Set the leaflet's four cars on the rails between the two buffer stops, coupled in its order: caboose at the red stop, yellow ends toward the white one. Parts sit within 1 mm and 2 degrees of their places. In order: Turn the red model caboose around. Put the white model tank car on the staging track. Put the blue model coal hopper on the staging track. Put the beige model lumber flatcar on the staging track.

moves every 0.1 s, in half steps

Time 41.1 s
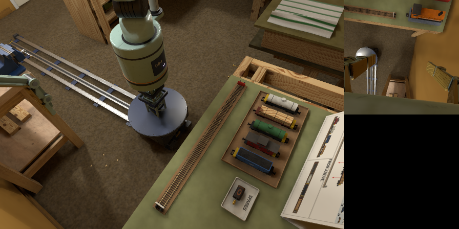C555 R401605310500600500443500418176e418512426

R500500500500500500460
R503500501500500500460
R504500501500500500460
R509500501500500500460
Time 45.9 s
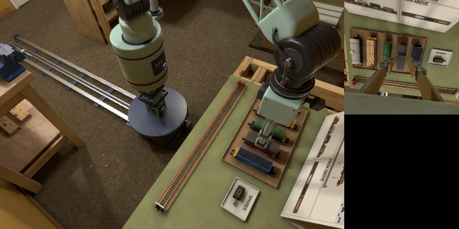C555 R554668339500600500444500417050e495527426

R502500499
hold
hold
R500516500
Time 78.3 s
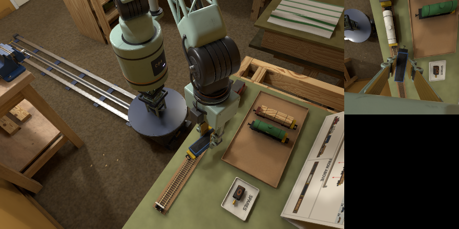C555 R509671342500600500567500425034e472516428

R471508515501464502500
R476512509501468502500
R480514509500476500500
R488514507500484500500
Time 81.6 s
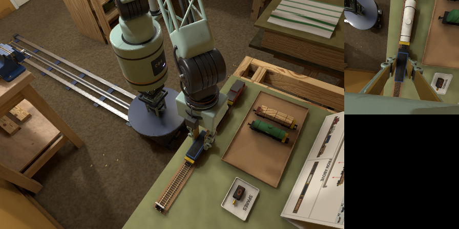C555 R504680345500600500583500444034e470517426

R500502500
R500500500500500500500
hold
hold
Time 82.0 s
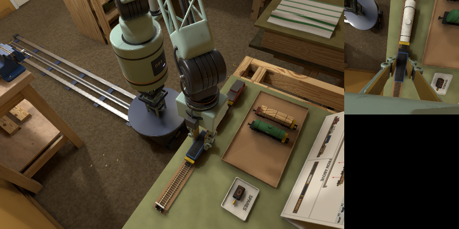C555 R504680345500600500583500444034e470517426

hold
hold
hold
hold
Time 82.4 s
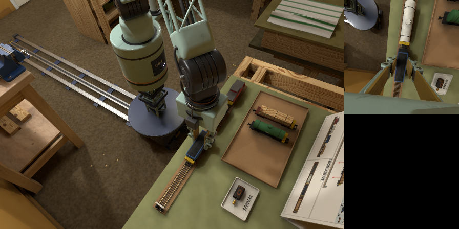C555 R504680345500600500583500444034e470517426

R501500502
hold
R501500502
hold
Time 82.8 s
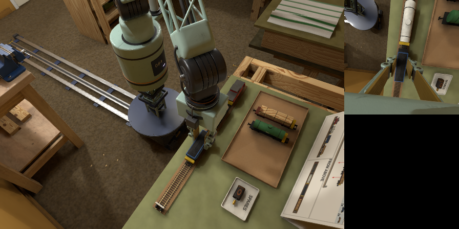C555 R504680345500600500583500444034e470517426

hold
hold
hold
hold
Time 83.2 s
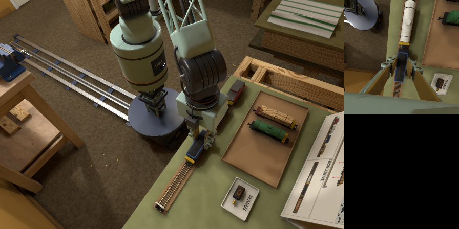C555 R504680345500600500583500444034e470517426

hold
R499500498
hold
hold
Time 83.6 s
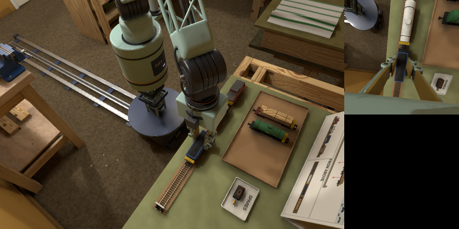C555 R504680345500600500583500444034e470517426

hold
hold
R500502500500500500516
R500500500
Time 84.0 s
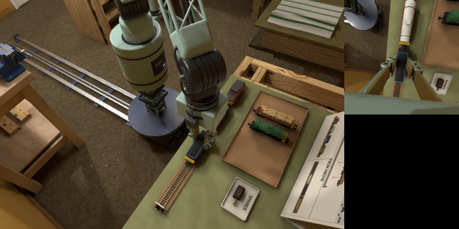C555 R504680345500600500583500444034e470517426

hold
hold
hold
R500490500
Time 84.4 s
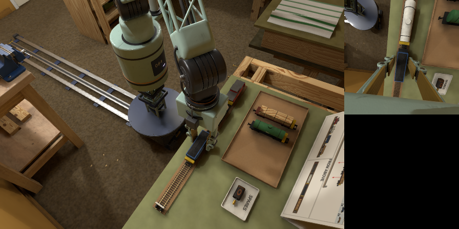C555 R504680345500600500583500444050e470517426

R503476501
R510460503500508500500
R517450505500516500500
R524454508500524500500
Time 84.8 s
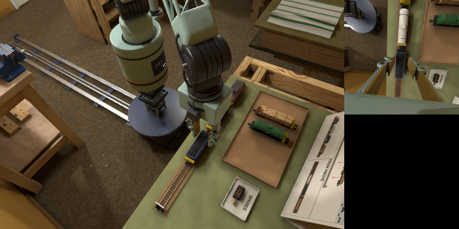C555 R507671345500600500578500437050e470514430

R534464511500532500500
R543482514500538500500
R550494516502538499500
R558500519502538499500
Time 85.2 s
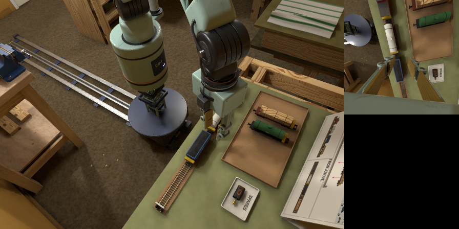C555 R515667348500600500560500420050e473513434

R563502522502538499500
R568500524500538500500
R572500523499538498500
R576500523499538498500
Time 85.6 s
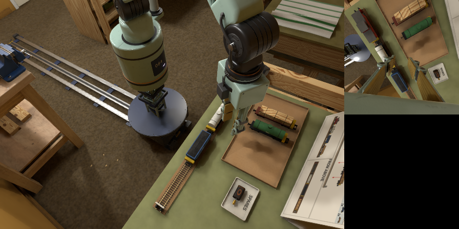C555 R530667353499600500534500406050e481514436

R577500525501538497500
R578500527501538497500
R575500526499538498500
R573500527499538498500
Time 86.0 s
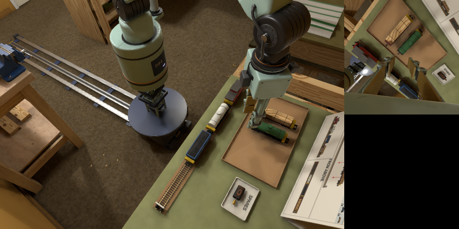C555 R549667360499600499501499400050e490516438

R573502525501538497500
R568502522501538497500
R562500520501538497500
R555498518499538498500
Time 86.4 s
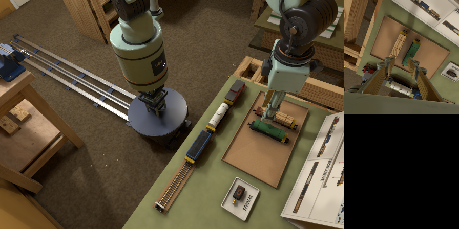C555 R563667364499600500471500404050e498519440

R548500515499538498500
R541502513501534496500
R531502510501532496500
R524500508499522498500
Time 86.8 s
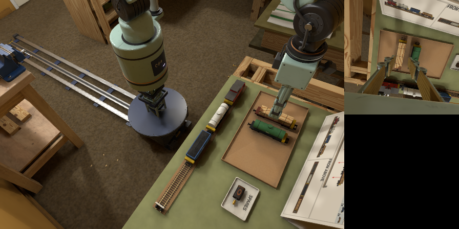C555 R571668367499600500448500415050e503521441

R517498507499512498500
hold
hold
hold
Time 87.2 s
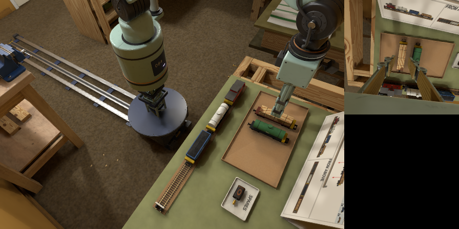C555 R573667367500600500445500416050e504521441

R500516500
R500534500
R502550499
R500552500
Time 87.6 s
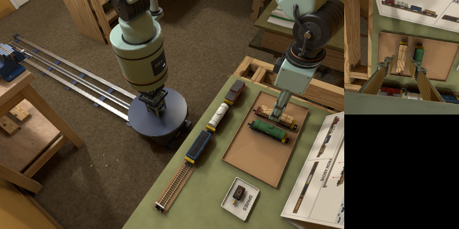C555 R573675367500600500445500416050e506524439

R500546500
R498532501
R500516500
R500508500
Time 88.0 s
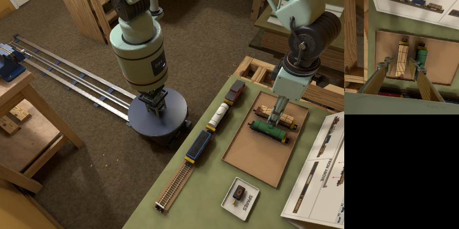C555 R573681367500600500445500416050e508526437

R500504500
hold
hold
R500500500500500500480
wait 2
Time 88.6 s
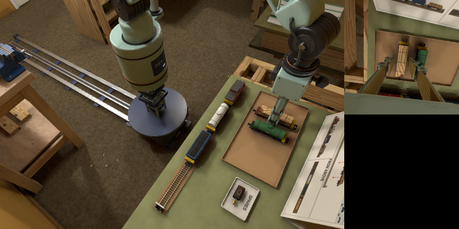C555 R573682367500600500445500416047e508527437

hold
hold
hold
R500500500500500500495
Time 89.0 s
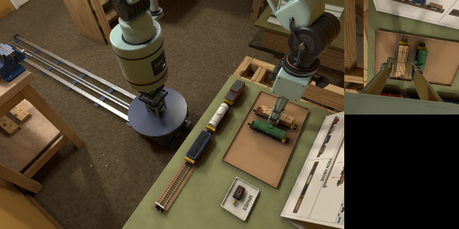C555 R573682367500600500445500416034e508527437

hold
hold
R495484498500502500500
R490466495500504500500
R481442490500508500500
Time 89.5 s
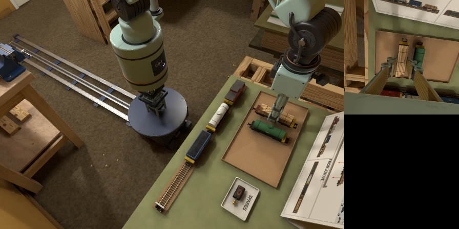C555 R571677367500600499443500418034e506525438

R474432482501512502500
R464438477501518502500
R456458471501526502500
R445480467501532502500
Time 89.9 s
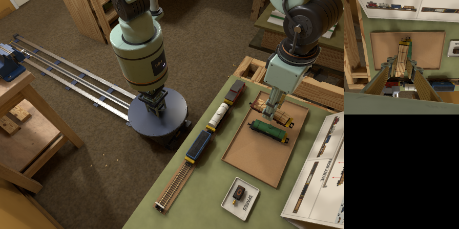C555 R563665361500600499431500428034e499520439

R439494460501536502500
R433502456500538500500
R426500454500538500500
R420498450499538503500
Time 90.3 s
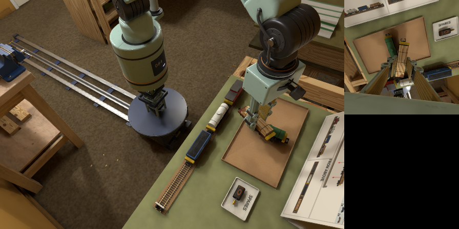C555 R547665352501600500413501451034e491519435

R417498447499538503500
R414500444499538503500
R411500443499538503500
R409500443499538503500
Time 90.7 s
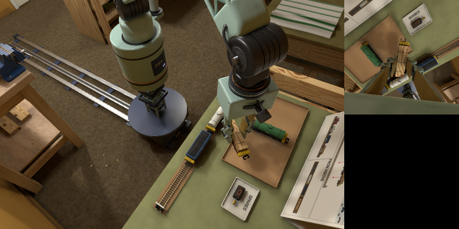C555 R529665339500600501402500478034e482519428

R409500443499540503500
R409500443499538503500
R412500445499538503500
R417500447499538503500
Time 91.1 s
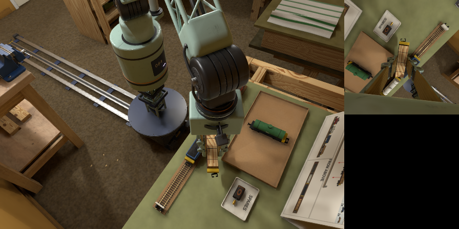C555 R509665327500600501400500508034e472520422

R420498450497538503500
R425500452497538503500
R429498456498538501500
R436500459498536501500
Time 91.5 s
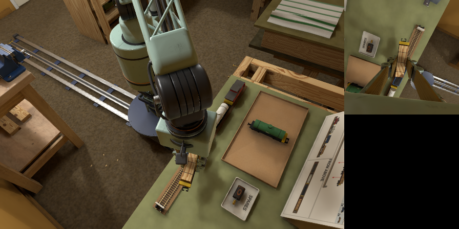C555 R493665317501600501407500537034e464523416

R445502465499534503500
R453512470499528503500
R461524474499522503500
R469538479496514501500
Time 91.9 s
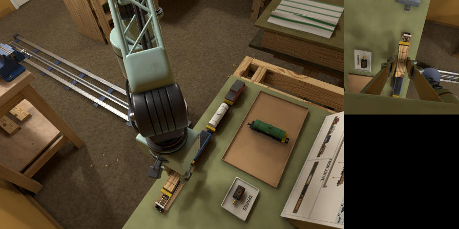C555 R483669311500600501416500554034e459526411

R480546486496508501500
R489544493498504501500
R495530498
R498514501
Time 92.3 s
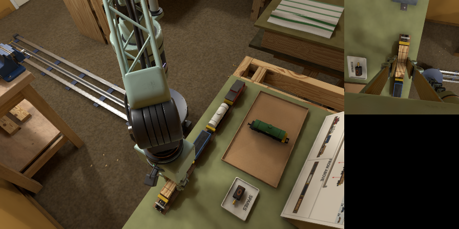C555 R480677309500600500418500557034e458530407

hold
hold
hold
R500504500
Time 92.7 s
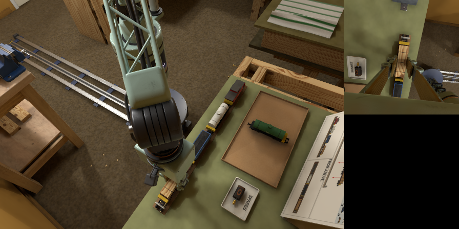C555 R480677309500600500418500557034e458529407

R500508500
R500510500
R500510500
R500508500
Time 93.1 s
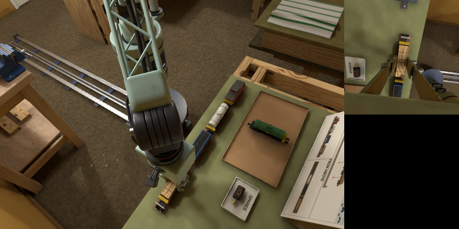C555 R480679309500600500418500557034e458530406

R498506501
R498502501497500499500
R498502501496500495500
R499502503495500491500
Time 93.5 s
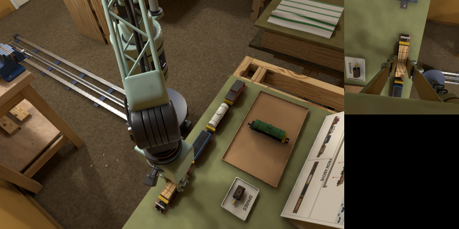C555 R480680310502600498418503557034e457530406

R497504503494500489500
R495502504495500491500
R496502501496500495500
R498502501
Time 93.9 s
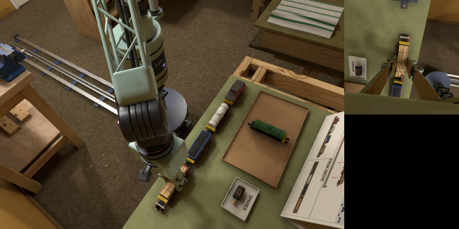C555 R479680310507600494418509556034e454527408

R498502501500500500500
R499502503
hold
R500502500503500503500
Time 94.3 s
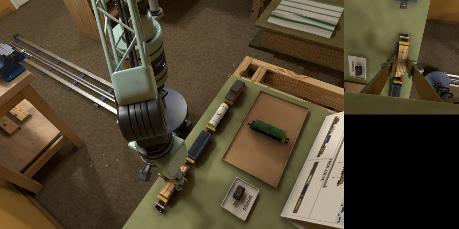C555 R479680310507600495418509556034e454527409

R502502499505500509500
R504502499507500512500
R504502499506500511500
hold
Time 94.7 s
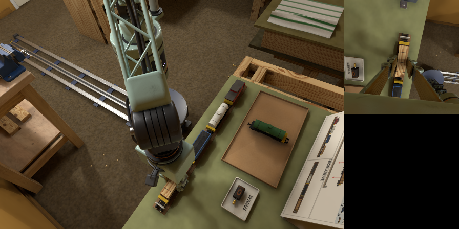C555 R480681310499600500418500557034e458530406

R501502497
hold
R500500500500500500500
hold
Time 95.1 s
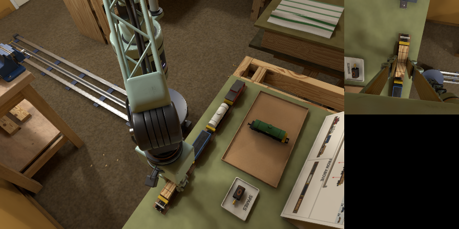C555 R480681310500600500418500557034e458530406

hold
hold
hold
R499500498
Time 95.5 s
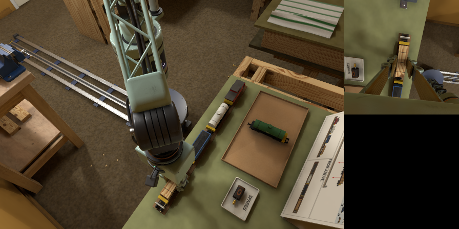C555 R480681310500600500418500557034e458530406

hold
hold
hold
R500500500500500500516
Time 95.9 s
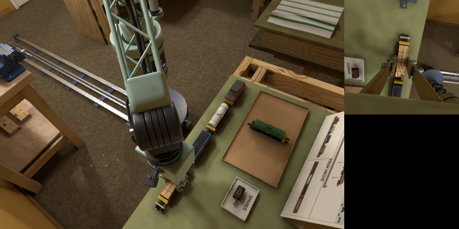C555 R480681309500600500418500557034e458531406

hold
hold
hold
hold
hold
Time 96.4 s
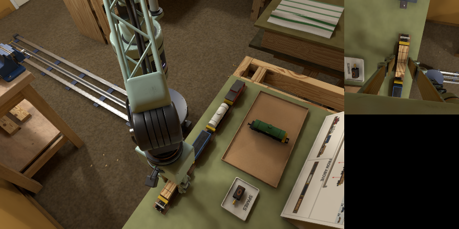C555 R480681309500600500418500557050e458531406

R500492500
R500480500
R500458500
R500436500
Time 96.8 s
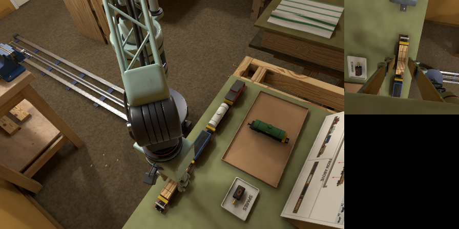C555 R480674310500600499418500557050e458529407

R500418500
R500408500
R500414500
R500424500
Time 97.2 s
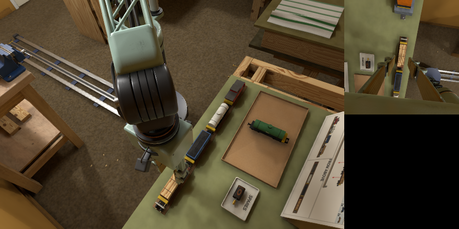C555 R480655310500600499418501557050e456522415

R500444500
R499464498
R500482500
hold
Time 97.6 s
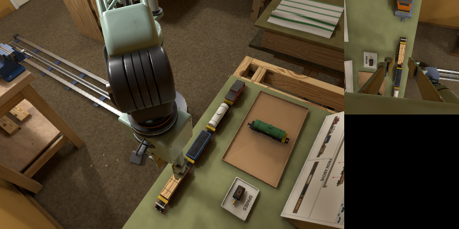C555 R480648310500600499418500557050e455520417

hold
hold
hold
hold
